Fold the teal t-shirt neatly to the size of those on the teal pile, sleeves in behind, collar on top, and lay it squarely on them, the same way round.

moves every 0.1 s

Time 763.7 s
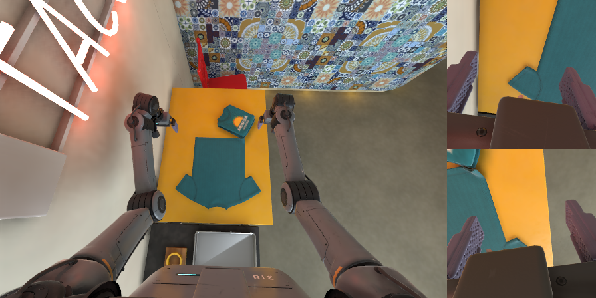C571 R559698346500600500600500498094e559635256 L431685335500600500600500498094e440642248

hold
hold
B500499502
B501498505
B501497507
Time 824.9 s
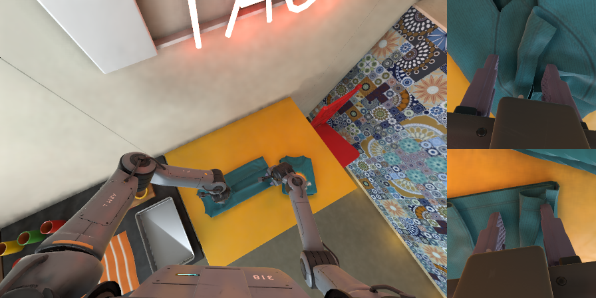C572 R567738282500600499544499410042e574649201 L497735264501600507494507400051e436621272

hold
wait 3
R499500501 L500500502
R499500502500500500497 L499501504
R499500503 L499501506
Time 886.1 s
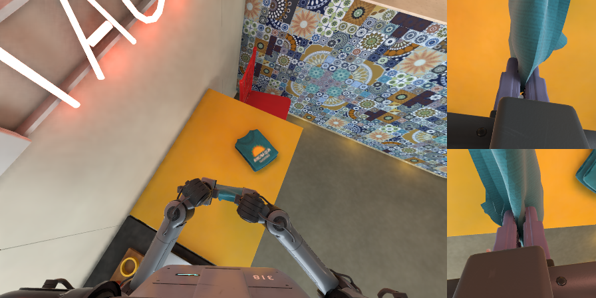C572 R522686254504599515525484596011e583646183 L488688263518598511475515404009e434647180

B509504530
B514506545
B516507551
B515506548
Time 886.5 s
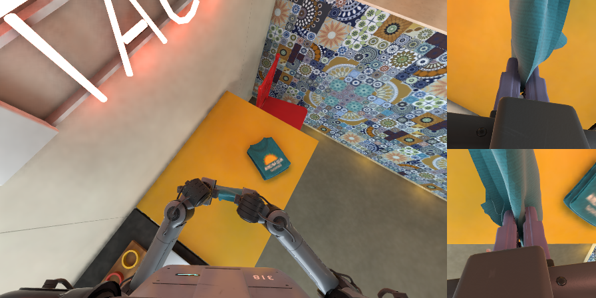C572 R518683256504599516523484596010e580642187 L484684264517598511477515404009e431643180

B511504536
B505502518
hold
hold
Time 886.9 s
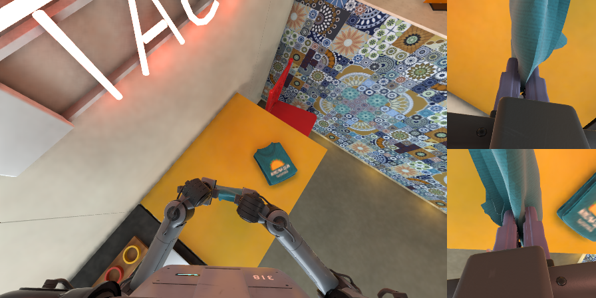C572 R522686258504599515525484595010e582645188 L488688267518598511475515404009e433646184

hold
hold
hold
hold
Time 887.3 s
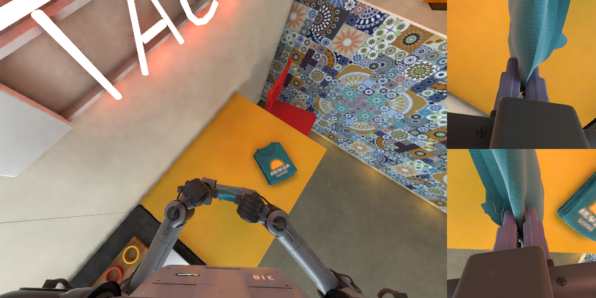C572 R519686256504599515526484595010e579646185 L485688265518598511474515405009e430647183

hold
hold
hold
hold
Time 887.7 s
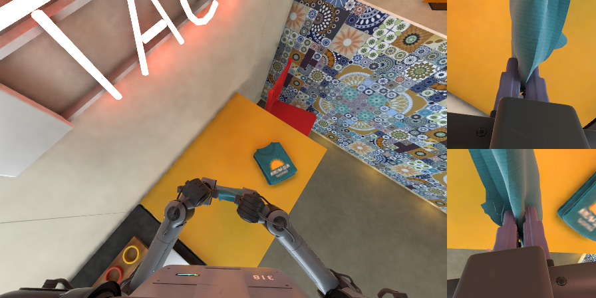C572 R519686256504599515526484595010e579646185 L485688265518598511474515405009e430647183

hold
hold
hold
hold
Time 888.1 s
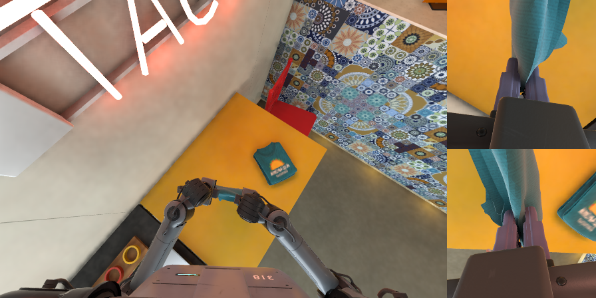C572 R519686256504599515526484595010e579646185 L485688265518598511474515405009e430647183

hold
hold
hold
hold
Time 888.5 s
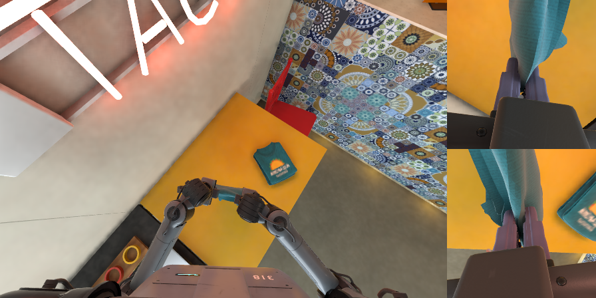C572 R519686256504599515526484595010e579646185 L485688265518598511474515405009e430647183

hold
hold
hold
hold
hold
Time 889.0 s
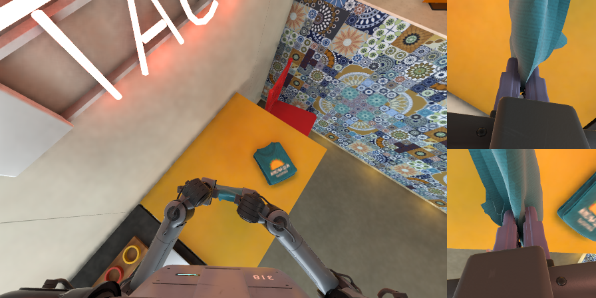C572 R519686256504599515526484595010e579646185 L485688265518598511474515405009e430647183

hold
hold
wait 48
Le507500498
Le514499496
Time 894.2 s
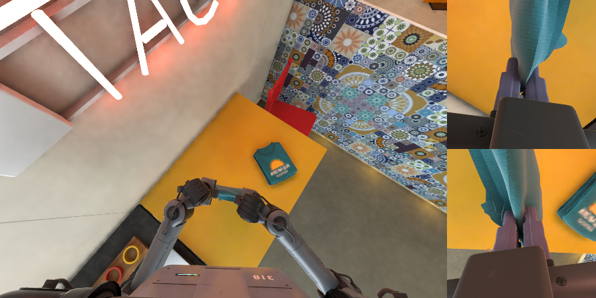C572 R519686256504599515526484595010e579646185 L485688265518598511474515405009e431647183

Le517499497
Le518498498
Le519498498
Le519498499
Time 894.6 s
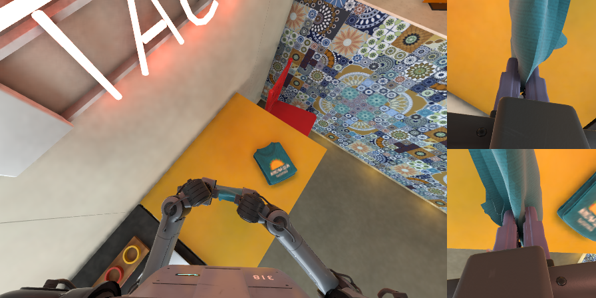C572 R519686256504599515526484595010e579646185 L485688265518598511474515405009e438646181

Le520499500
Le520498501
hold
hold
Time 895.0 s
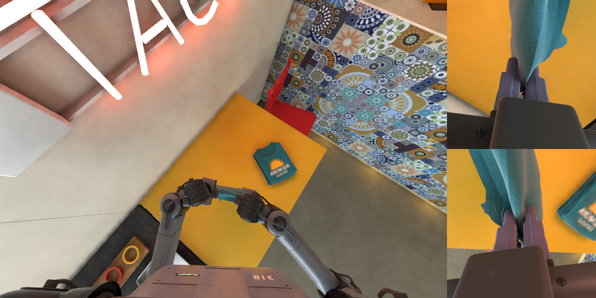C572 R519686256504599515526484595010e579646185 L485688265518598511474516405009e445646181

hold
hold
R505499502500499500500 L504499501500499499500
R509498504500498499500 L508498501500498499500
R511498505499497499500 L511498501499497499500
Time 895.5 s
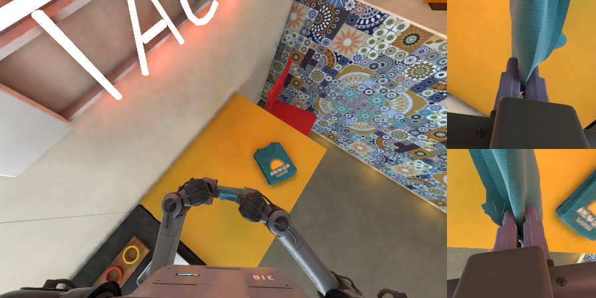C572 R520686257504599515525484595010e579646184 L486688266519598511475516404009e445646182

R512498505499497499504 L511498502499497499500
R514498505500497499500 L512498502499497498500
R515498506500496499500 L513497501499497498500
R516497506499496499500 L515497502500496498500
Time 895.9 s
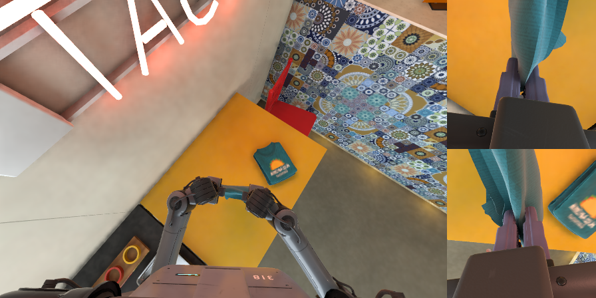C572 R527685259504599514520485597010e576645179 L493687266520597510480514403009e446646185

R515497506499496498500 L515498502500496498500
R516497507500496498500 L515497502499496498500
R518497508500496498500 L517497502499496497500
R518498508499496499500 L517497502499496497500
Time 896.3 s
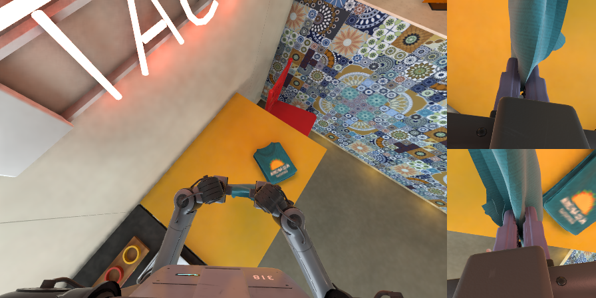C572 R534684262506599514514486598010e572645176 L500686267523597511486514402009e445648188

R518498508499495499500 L516497503499496498500
R519497508499495498500 L518497503499495498500
R520497508500495498500 L519498503499495497500
R520498509500495498500 L519498502499495497500
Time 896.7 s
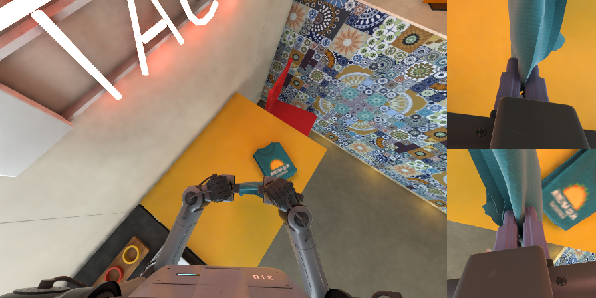C572 R543683266506599513506487599010e565645174 L508685268525596511494513401009e445649193

R520498509499495498500 L519498502499495497500
R520498510499495498500 L519498503499495497500
R520499509499495498500 L519498503499495497500
R521499509499495498500 L521499503499495497500
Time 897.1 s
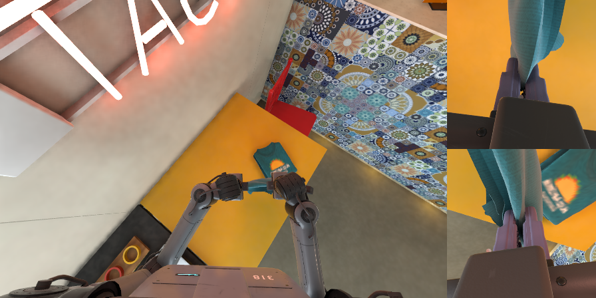C572 R550682269507599512500488599010e559646176 L515684269528595511501512401009e445650199

R520499509499494498500 L521499503499495497500
R520499510499494498500 L520499503499495497500
R520500510499495498500 L520499503499495497500
R520500510499495499500 L521499504500495497500
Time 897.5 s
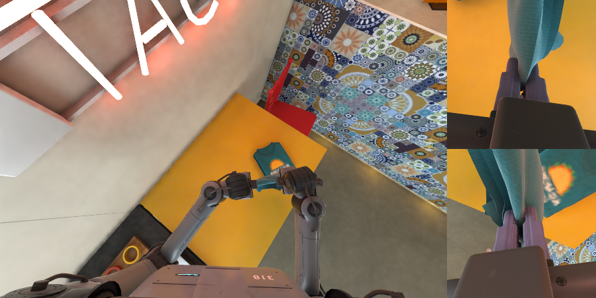C572 R560682274508599511490490599010e554648180 L526684270531594512510510401009e446650205

R520500510499494499500 L521499503500495498500
R519500509499494498500 L520499503499494498500
R520500509499495498500 L520499503499494497500
R520500510499495498500 L520499503499495497500
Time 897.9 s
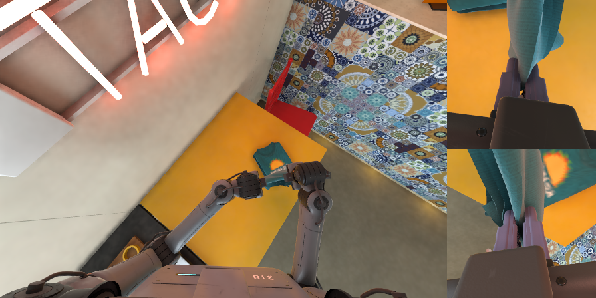C572 R568682277509599510483492598010e551649186 L534684271532594514517509402009e447650213

R518500510499494498500 L520499503499495497500
R519500509499494498500 L520499503499495497497
R519500509499495499500 L520500503499495498500
R518500509499495499500 L519500503499495498500
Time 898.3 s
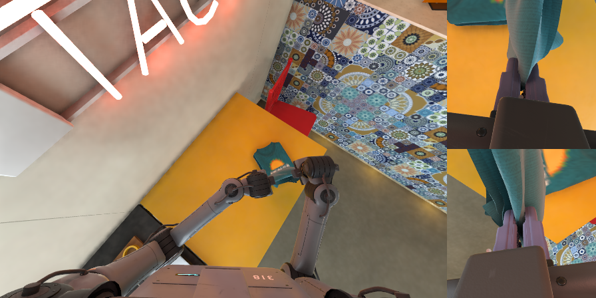C572 R577682282510599508474494596010e551650193 L544684273534593515526506404009e450649219

R517500509499495498500 L518499503500495497500
R516500508499495498500 L517499503500495497500
R515500508499495499500 L514500503499496498500
R509500505500497499500 L509499501e504497513
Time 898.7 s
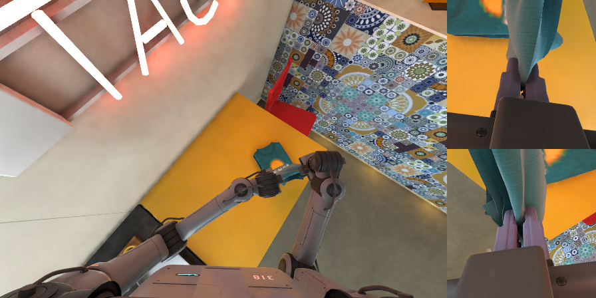C572 R584682285510599507467496594010e552651199 L551684274536592517533504406009e453648224

R503500502 L503499500500499499500e499497517
Le498497516
Le499496516
R501500500 Le499495518
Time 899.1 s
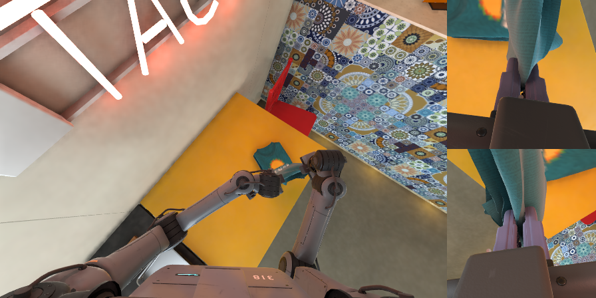C572 R585682286511599508466496594010e552651199 L552684274537591517534504406009e453646232

Le499494520
Le499493522
Le499491525
R502500501500499500500 L502500500500499500500e500490524
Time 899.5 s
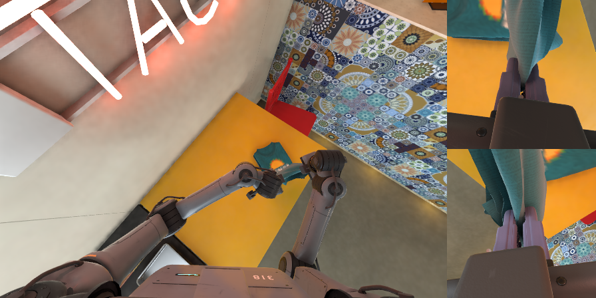C572 R585682286511599508466496594010e552651199 L552684274537591517534504406009e452643242

R508500504499497499500 L509500501499497499500e505491516
R513501507499496499500 L515500502499496498500e509494508
R515500508500496499500 L517499502499496498500e509495505
R513500507500496499500 L515500502499497498500
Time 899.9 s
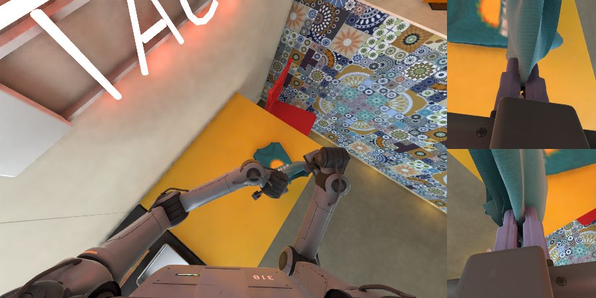C572 R589682288511599507462497593010e553651203 L557684275537591519538503408009e455640247

R512501507499496498500 L514499502499497498500
R511501507499496498500 L513500502499496498500e507494507
R511500506500496499500 L512500501500496498500
R510500506500497499500 L511499502500497499500
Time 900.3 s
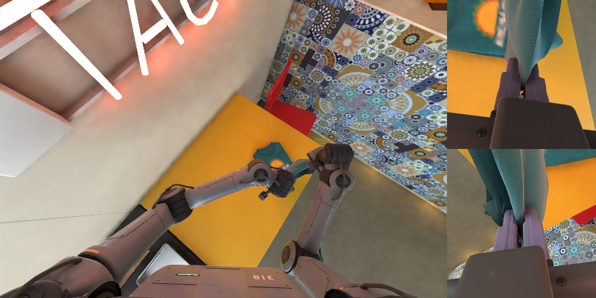C572 R595682291512599507456499590010e556651207 L563684276538590520544501410009e458637250

R509501504499497499500 L510500501499498499500
R508500504 L508499501500498498500e504495505
L504499500500499499500e501496505
hold
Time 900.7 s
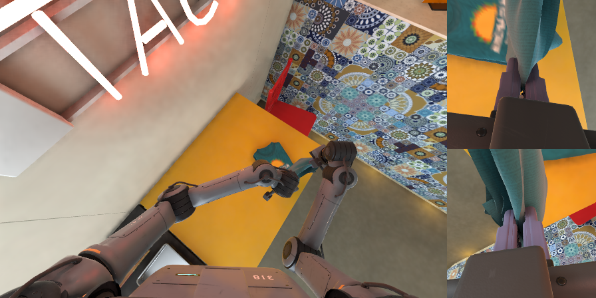C572 R597682293513599506454500589010e557651210 L566685276539590520546500411009e461635252

hold
hold
hold
hold
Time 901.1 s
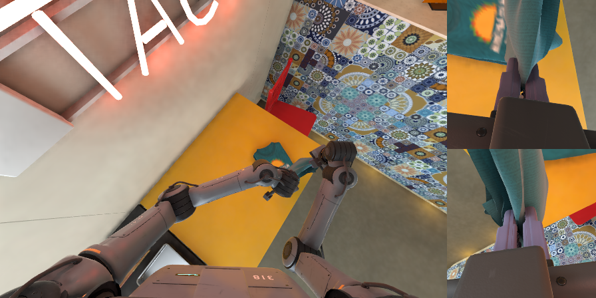C572 R597683293513599506454500589010e557651209 L567685276539590520546500411009e461635252

hold
hold
hold
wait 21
R501500499499499499500 L500499498499500499500
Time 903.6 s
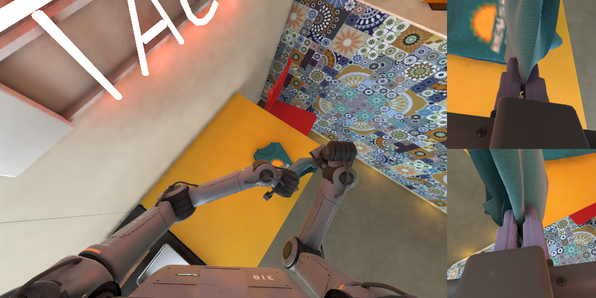C572 R597683293513599506454500589010e557651209 L567685276539590520546500411009e461635252

R501500497 L501499497498500499500e500500502
R502500496498500499500 L502500496498500499500
R502500496497500498500 L502499495497500498500
R502500495497500498500 L502499494497500498500
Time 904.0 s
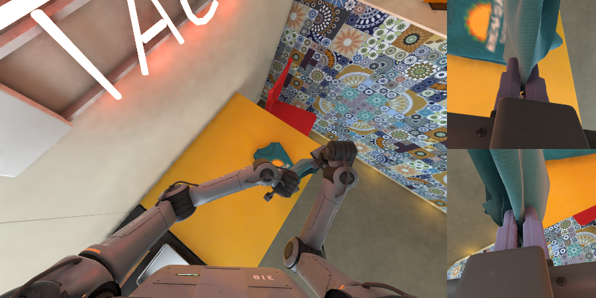C572 R598682291514599504454503589010e559651209 L567684275540590518546497411009e461635252

R502501494497500498500 L501499494497500498500e499499501
R503500494496499498500 L502500494496500498500e499497504
R503500495496499498500 L502500495496500498500e500498503
R503500495497500498500 L502499495497500498500e500499502
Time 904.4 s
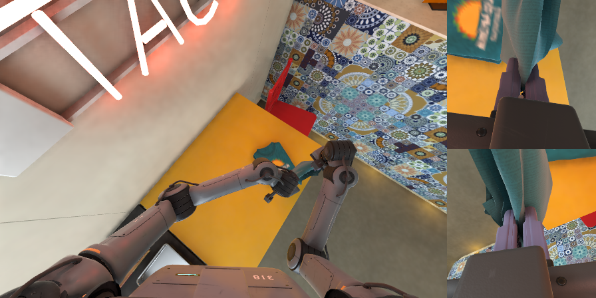C572 R599682289517599498454510588010e561651208 L568685272543590512546490412009e461635253

R502500494497500497500 L502499494497500498500e499499502
R502500495496500497500 L502499494496500498500
R502500495497500498500 L501499495497500498500
R502499496498499499500 L501500496498500498500
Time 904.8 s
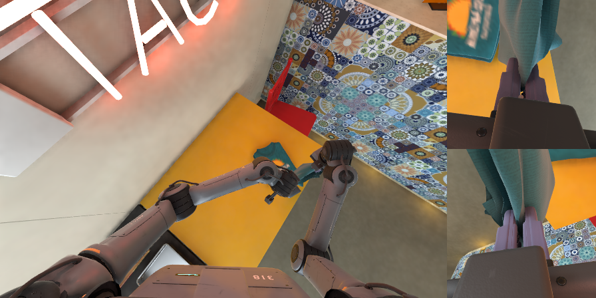C572 R600682287520598494455515588010e563651208 L569684270545589509546485412009e461635253

R502500496498499499500 L501500497498500499500
R502500498498500499500
R501500500
L499500499
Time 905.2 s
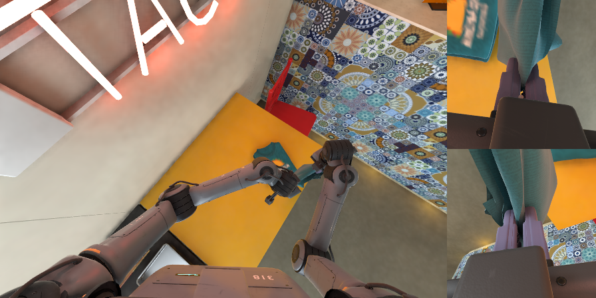C572 R600682285520597491455517587010e564651208 L570684269546589507545483413009e461635252

hold
hold
hold
R500505500e500505500 L500504500e499505501
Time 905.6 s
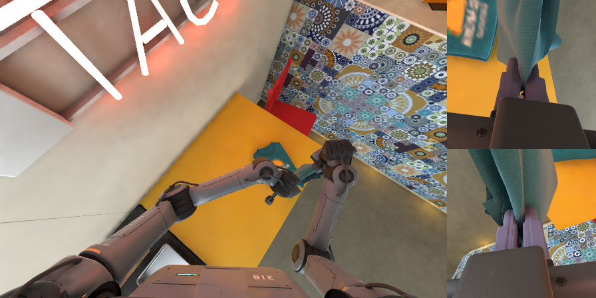C572 R600682286520597491455518587010e564651208 L569684269546589507545483413009e461635252

R500513500e500513500 L500512500e499513501
R500519499e500519500 L499519500e499520500
R501520500e500521500 L499520500e499521499
R501517500e501518500 L499517500e500519500
